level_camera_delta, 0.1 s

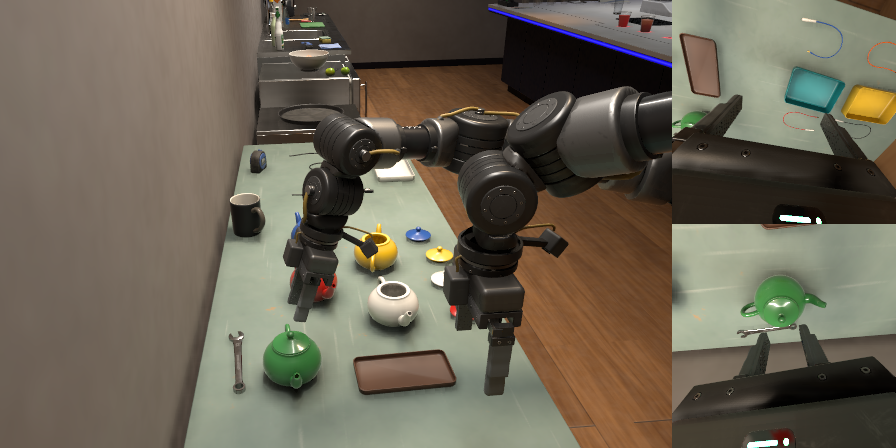R -74 542 799, -30 95 -8, 26 0 -97, 42. L 163 445 556, 0 100 0, 8 0 -100, 110. Camera 687, -1 44 90, 100 2 0

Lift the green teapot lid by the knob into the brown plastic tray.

R498505501500501500500 L500500501
